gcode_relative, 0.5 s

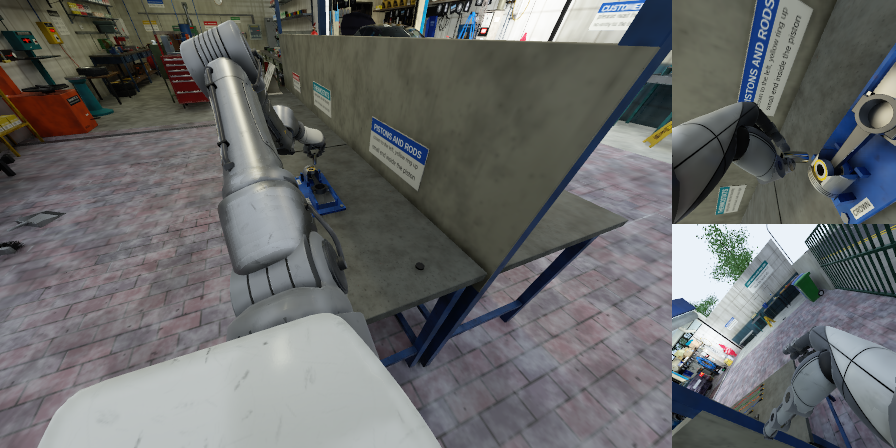R 582 37 498, 32 92 -22, 93 -35 -11, 104, tips 9 -10 133, 25 112 135, 7 113 135, -11 113 131. L 282 960 147, 7 56 -82, -100 3 -6, 3, tips 16 -38 134, 18 -64 135, 7 -48 67, -11 -47 60. Base. Head 71 40. Camera 81 83 535, 24 72 -65, 95 -32 0

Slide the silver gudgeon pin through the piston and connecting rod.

T2 G91 G1 X-13.1 Y11.5 Z-12.5 A0.1 B-0.3 C2.7 S0.0
